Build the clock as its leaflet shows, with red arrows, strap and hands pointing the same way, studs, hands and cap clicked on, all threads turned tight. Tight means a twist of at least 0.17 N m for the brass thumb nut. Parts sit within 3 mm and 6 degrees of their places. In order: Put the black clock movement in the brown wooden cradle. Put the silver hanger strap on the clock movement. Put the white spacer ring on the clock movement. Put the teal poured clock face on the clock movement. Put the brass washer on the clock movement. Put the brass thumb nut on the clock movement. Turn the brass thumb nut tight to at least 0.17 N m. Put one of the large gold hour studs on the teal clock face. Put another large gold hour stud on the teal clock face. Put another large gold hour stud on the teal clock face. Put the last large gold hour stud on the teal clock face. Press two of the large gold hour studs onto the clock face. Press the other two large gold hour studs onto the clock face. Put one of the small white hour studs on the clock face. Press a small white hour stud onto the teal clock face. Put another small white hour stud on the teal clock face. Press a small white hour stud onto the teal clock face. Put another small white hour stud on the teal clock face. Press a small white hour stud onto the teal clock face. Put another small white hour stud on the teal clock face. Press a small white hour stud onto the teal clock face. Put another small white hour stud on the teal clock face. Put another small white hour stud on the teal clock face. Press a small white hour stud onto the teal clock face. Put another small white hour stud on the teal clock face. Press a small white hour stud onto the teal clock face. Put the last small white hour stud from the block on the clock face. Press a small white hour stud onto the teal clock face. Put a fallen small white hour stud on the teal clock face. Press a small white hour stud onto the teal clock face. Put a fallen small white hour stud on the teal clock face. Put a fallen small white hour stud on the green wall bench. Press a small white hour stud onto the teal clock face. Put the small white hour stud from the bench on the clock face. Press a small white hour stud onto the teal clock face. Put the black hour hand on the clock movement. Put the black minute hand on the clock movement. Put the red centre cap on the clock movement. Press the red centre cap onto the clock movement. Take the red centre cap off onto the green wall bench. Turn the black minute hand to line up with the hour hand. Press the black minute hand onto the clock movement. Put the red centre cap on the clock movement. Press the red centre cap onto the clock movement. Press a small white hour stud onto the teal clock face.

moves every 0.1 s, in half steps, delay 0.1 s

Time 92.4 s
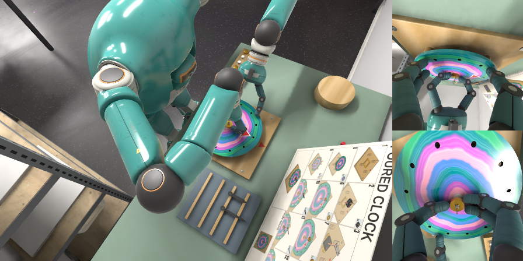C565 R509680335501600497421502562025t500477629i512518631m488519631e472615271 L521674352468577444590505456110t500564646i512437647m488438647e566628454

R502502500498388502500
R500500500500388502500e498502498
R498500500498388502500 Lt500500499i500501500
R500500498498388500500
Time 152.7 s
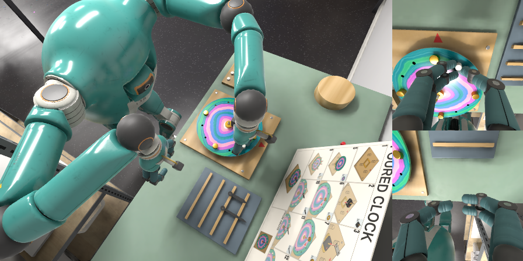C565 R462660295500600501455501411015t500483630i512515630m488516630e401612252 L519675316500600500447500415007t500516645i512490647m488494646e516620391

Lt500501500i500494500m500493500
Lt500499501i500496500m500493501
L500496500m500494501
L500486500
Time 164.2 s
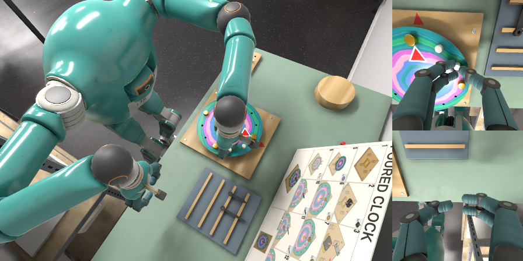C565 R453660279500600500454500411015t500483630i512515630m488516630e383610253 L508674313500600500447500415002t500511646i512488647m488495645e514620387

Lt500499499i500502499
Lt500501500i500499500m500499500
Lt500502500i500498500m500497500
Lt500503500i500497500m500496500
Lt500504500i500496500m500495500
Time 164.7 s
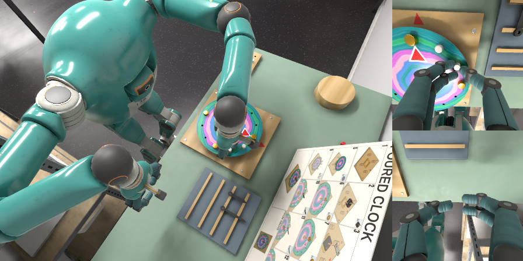C565 R453660279500600500454500411015t500483630i512515630m488516630e383610253 L508675313500600500447500415005t500512646i512487647m488494645e514620387

Lt500506500i500495500m500493501
Lt500506500i500495499m500493501
Lt500505500m500495501
Li500500499m500497501
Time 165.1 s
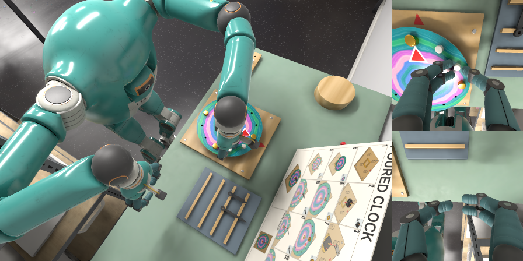C565 R453660279500600500454500411015t500483630i512515630m488516630e383610253 L508675313500600500447500415016t500517646i512483647m488487646e514620387

R504502502 L500498500i500502500
R522508514 L500490500
R546514525500502500500e560510491 L500480502t500499500
R577520541500504500500 L502470508500494500500t500498500
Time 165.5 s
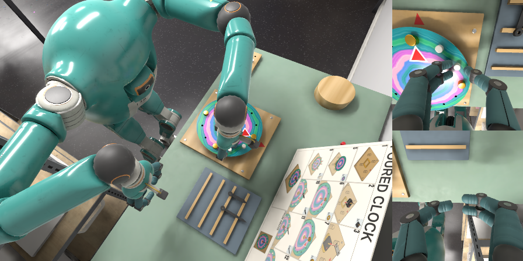C565 R455660280500600500454500411015t500483630i512515630m488516630e386611252 L508674313500600500447500415020t500520646i512483646m488484646e514620387

R599526555500504500500 L506464522500486500500
R607530560502504500500 L515466558500466500500t500498500
R609530560502506498500 L521472592500444500500t500499500
R607528560500506498500 L524486610500434500500
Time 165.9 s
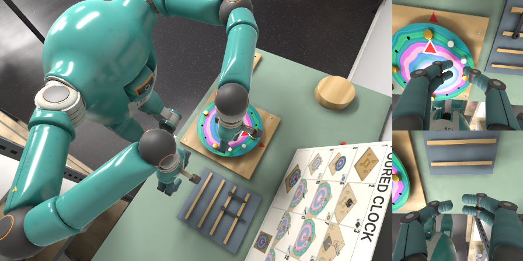C565 R474666291499600501452500412015t500483630i512515630m488516630e411617252 L509667319500600500459500409017t500518646i512484646m488484646e517616393

R605530560500504500500e615522542 L524500614500430502500
R601528557500504500500e603516548 L524512612500430502500
R591526551500504498500 L526518612500430502500
R563520535500504498500 L526522612502432502500e514496610
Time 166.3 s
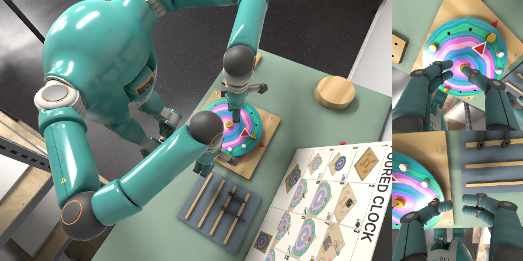C565 R497672304499600501448500414015t500483630i512515630m488516630e436622261 L515666343500600499508499400017t500518645i512484646m488484646e526614417

R536516519 L524522612502430500500
R516510508 L524524612500430500500
L524530610500432502500
R502498500 L523524598500440500500
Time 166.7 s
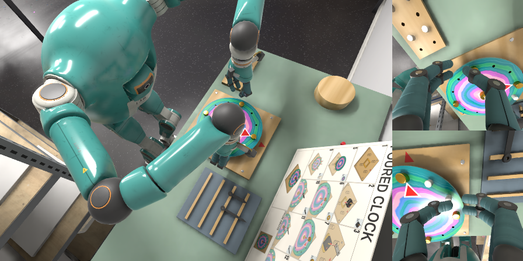C565 R506676309499600501447500415015t500483630i512515630m488516630e444623267 L520671367500600500557500418017t500518645i512484646m488484646e528614442

L517520582502450500500
L513516558502464500500
L508512532500478500500
L504508514500490500500
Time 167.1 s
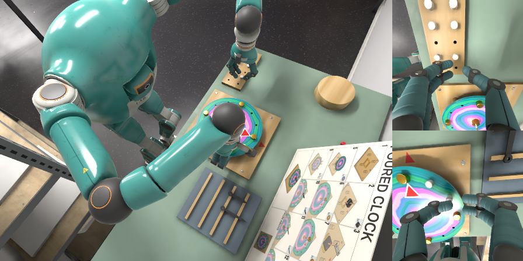C565 R506675309500600501447500415015t500483630i512515630m488516630e444623267 L524676385500600500583499445017t500518645i512484646m488484646e524615460

hold
hold
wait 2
R500510500 L500512500500500502500
R500520500498500500500 L500522500
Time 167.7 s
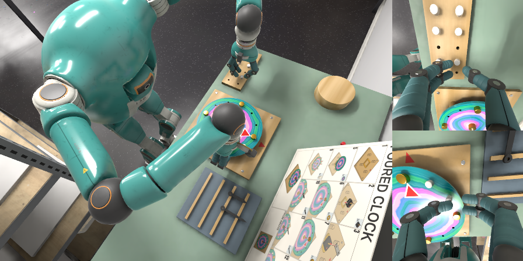C565 R506676309500600501447500415015t500483630i512515630m488516630e444623267 L525677387500600500586499448017t500518645i512484646m488484646e523615462

R500524500 L500524498
R500522500 L500520500
R498528498 L500512500
R498532496
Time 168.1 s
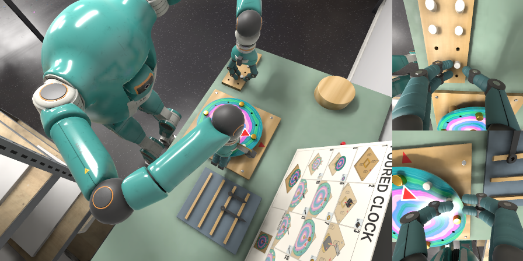C565 R507678309501600500447500415013t500485627i512515630m488516630e445625267 L525681387500600500586500448017t500518645i512484646m488484646e524617461

hold
R496526494t500496506
R496524494t500495508
Rt500494509
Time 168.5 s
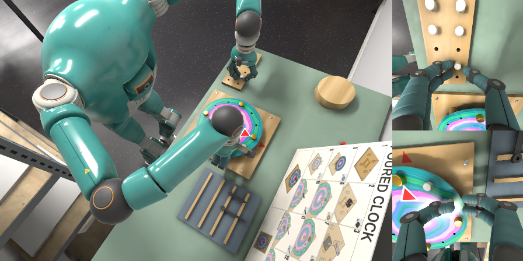C565 R507680310502600501447501415012t500486624i512515630m488516630e444626266 L525681387500600500586500449017t500518645i512484646m488484646e524617461

Rt500493510
Rt500493510
Rt500492510
Rt500491511
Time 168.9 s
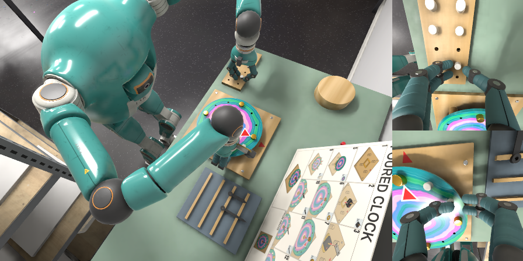C565 R507679310502600501447502415012t500486626i512515630m488516630e444626266 L525681387500600500586500449017t500518645i512484646m488484646e524617461

Rt500491511 Li500504500m500504500
Rt500490511 Lm500505500
Rt500489511 Li500505500m500505500
Rt500489511 Li500505500m500505500
Rt500488512 Li500505500m500505500
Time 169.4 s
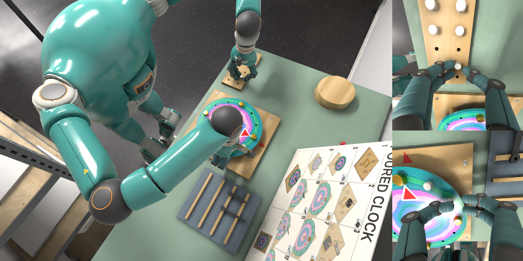C565 R507679310502600501447502415012t500486627i512515630m488516630e444625266 L525681387500600500586500448013t500518645i512487646m488488647e524617461

Rt500488512 Li500505500m500505500
Rt500487511 Li500499500m500505500
Rt500487511 Lt500497499i500502499m500501499
R498528496t500486511 Lm500500499
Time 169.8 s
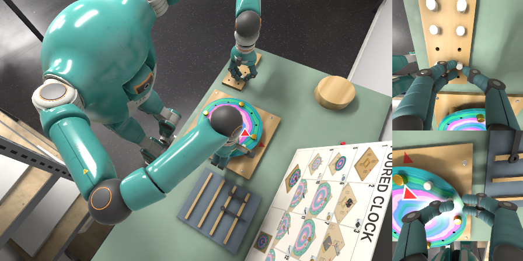C565 R507678310502600501447502415013t500486629i512515630m488516630e444625266 L524681387500600500586500448009t500518645i512491647m488493647e524617461

R498506496 L502492498t500496499i500503499m500500499
R494486494t500486510 L502482496502502500500
R478480488 L494474484502510500500
R456480479498498502500t500492503 L484470468500524500500i500503499
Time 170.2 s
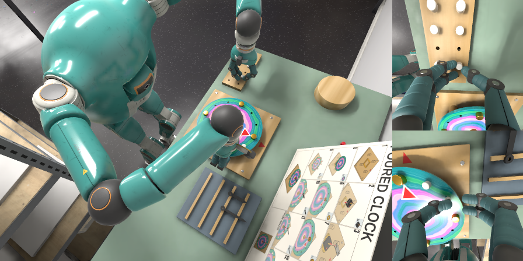C565 R506676308501600500447501415018t500480635i512515630m488516630e444624266 L525680387500600500585500448006t500515645i512491646m488494646e524617461

R427476463500496500500t500504496 L463470439500546500500e515484436
R405472449500496500500t500510492 L447472409500566500500
R393468442500496500500t500510492 L438476393500576500500
R395468444500494502500 L438480395500576500500
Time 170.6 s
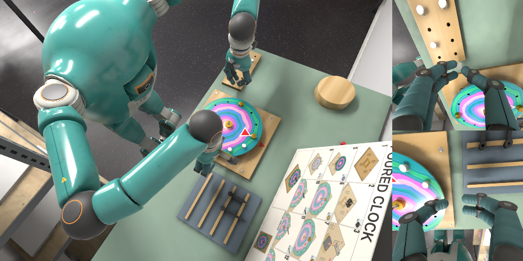C565 R492671301501600500449500414021t500477635i512515630m488516630e430621258 L517673374500600500564500423006t500515645i512491646m488494646e527614448

R395468446500494502500 L436488397498578500500
R395468446500494502500 L436496395500580502500
R401472447500496502500 L438500393500578502500e480500382
R413474453500496502500 L438502395498576500500e470500384
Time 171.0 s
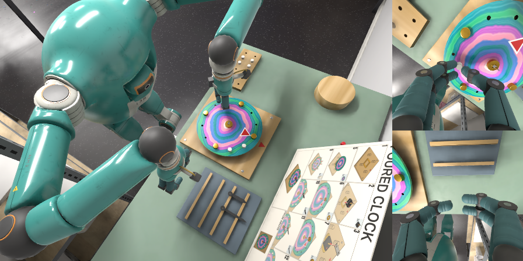C565 R469664289501600500452500412015t500483630i512515630m488516630e404615251 L504670351500600501511501401006t500515645i512491646m488494646e527615422

R438480467 L443500403498572500500
R462486481 L451500415498564500500t500498499m500501500
R482496490 L467506440498546500500t500497499
L479508464498528500500i500504499m500502500
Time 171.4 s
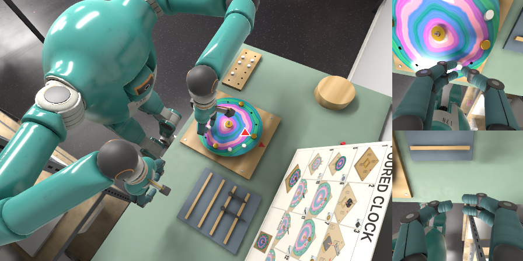C565 R454659281500600500454500411015t500483630i512515630m488516630e386610252 L491670330499600501459501409006t500515645i512491646m488494646e520616398

L490506484500512500500t500497499
L498502496500504500500t500497499m500501499
Lt500496499i500505498m500501499
hold
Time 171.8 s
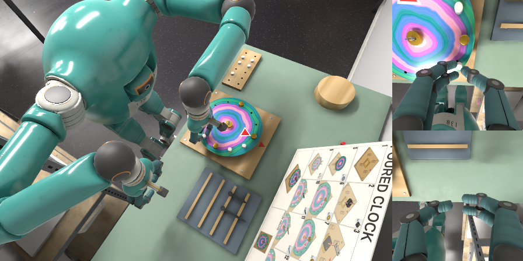C565 R454659281500600500454500411015t500483630i512515630m488516630e385610252 L488671325500600501447500415004t500515645i512491647m488496645e517617393

hold
L502508498
L502516498
R500500500500498500500 L502518498i500506498
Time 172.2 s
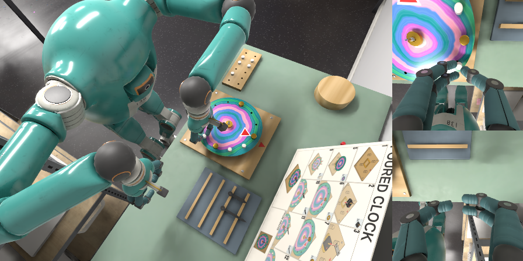C565 R454659281500600500454500411015t500483630i512515630m488516630e385610252 L488672325500600500447500415003t500514645i512491647m488496645e517617394

L502514500
hold
hold
L500504500
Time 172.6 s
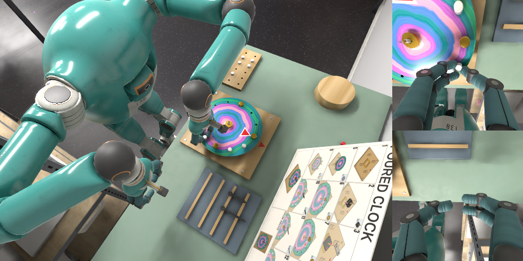C565 R454659281500600500455500411015t500483630i512515630m488516630e385610252 L489674325500600500447500415003t500514645i512491647m488496645e518619393

hold
Lt500498499i500504498
Lt500499500i500501500
Lt500501500i500499500m500499500
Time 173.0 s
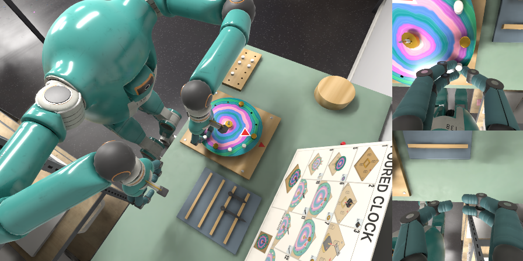C565 R454659281500600500455500411015t500483630i512515630m488516630e385610252 L489674325500600500447500415003t500514645i512491646m488496645e518619393

Lt500502500i500498500m500497500
Lt500504500i500497500m500496500
Lt500504500i500496500m500496500
Lm500497500
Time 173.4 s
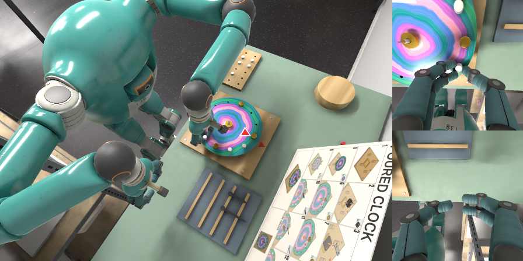C565 R454659281500600500455500411015t500483630i512515630m488516630e385610252 L489675325500600500447500415009t500517645i512489647m488494645e518619393

Lt500499500
L500498500t500497500i500499500
L500490500
R502502502 L500480502500498500500t500499500i500497500m500495501
R514506516500502500500 L506472512500490500500t500501500m500493501
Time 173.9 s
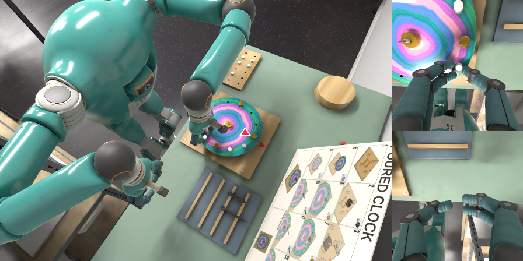C565 R454659281500600500455500411015t500483630i512515630m488516630e385610252 L489674325499600500447500415011t500516645i512486647m488492645e518619393

R529514534500504500500e546504495 L514472530500478500500
R547522555500508500500e576516493 L527484566500456500500i500499500m500496501
R561526575500510500500e604522496 L539498599500434500500
R569530583500510500500 L548508617500424500500
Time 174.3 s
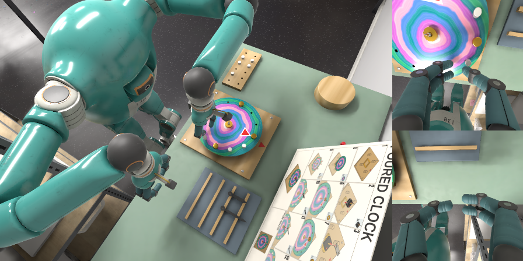C565 R460662287500600500452500412015t500483630i512515630m488516630e395612251 L492669332500600500463500407016t500517645i512483647m488485646e521615401

R571530583500510500500 L548510617500422500500t500500501
R569532583502510500500 L546512617500420500500
R567530581502510500500 L546514615500420500500e508494630
R563528575500510498500 L548516617502420502500m500499500e496492630
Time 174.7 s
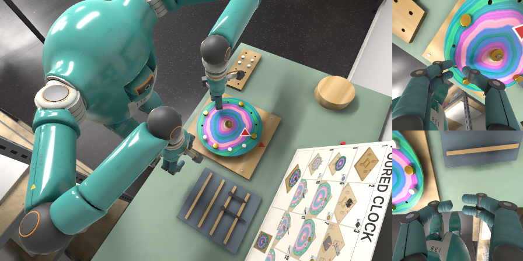C565 R475669305499600500445499416015t500483630i512515630m488516630e421618254 L502671357500600499520499402016t500517646i512483647m488484646e528615428

R553524565500508498500 L546518615502422502500e486492628
R537522545500506500500 L542522605502428500500
R522514526 L537516589500438500500
R508508510 L527512566500454500500
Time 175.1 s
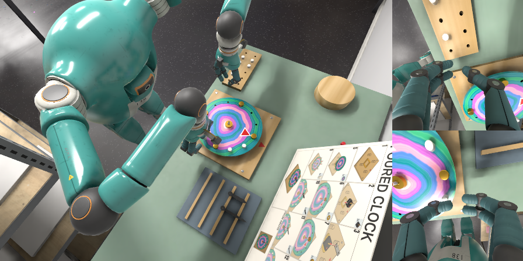C565 R486674319499600499440499420015t500483630i512515630m488516630e438622262 L512675382500600499570500429017t500517646i512483647m488484646e525614455

L517508542500472500500
L508504520502486500500
hold
R500500500
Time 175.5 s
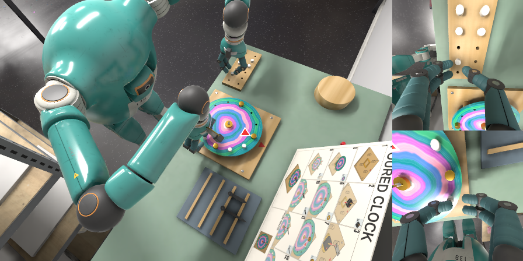C565 R487675321500600499440499420015t500483630i512515630m488516630e440623263 L516677392500600499586500448017t500517646i512483647m488484646e521614467

hold
hold
R500512500502500500500 L502512498
R502522500 L502522496500498500500
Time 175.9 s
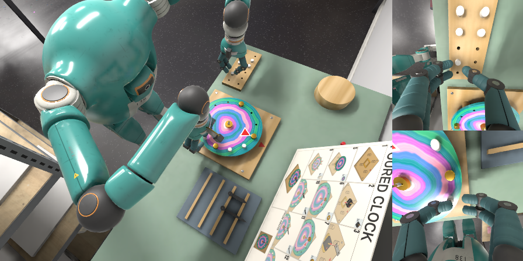C565 R487675321500600500440500420015t500483630i512515630m488516630e440623263 L516677392500600500586500448017t500517646i512483647m488484646e521614467

R502526500 L502524498
R500526500 L502520500
R498532498
R496536494t500497505 L500504498
